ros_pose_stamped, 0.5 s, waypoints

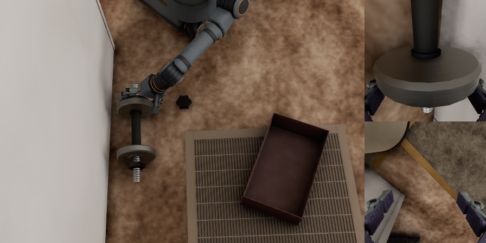R 640 -217 229, 0 0 -100, 0 -100 0, 106. L 559 217 58, 47 -43 -77, 56 -52 64, 106. Camera 918 920 1508, -26 -33 -91, -69 72 -6
right_pose: {position: {x: 0.6399, y: -0.2165, z: 0.2289}, orientation: {x: 1.000, y: 0.000, z: -0.001, w: 0.001}}
right_gripper: {position: 0.1059}
left_pose: {position: {x: 0.5595, y: 0.2168, z: 0.0577}, orientation: {x: 0.861, y: 0.378, z: 0.138, w: 0.311}}
left_gripper: {position: 0.1060}

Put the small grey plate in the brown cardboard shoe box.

right_pose: {position: {x: 0.6403, y: -0.2166, z: 0.2290}, orientation: {x: 1.000, y: 0.000, z: -0.001, w: 0.001}}
left_pose: {position: {x: 0.5600, y: 0.2166, z: 0.0580}, orientation: {x: 0.861, y: 0.378, z: 0.137, w: 0.311}}
left_gripper: {position: 0.0561}
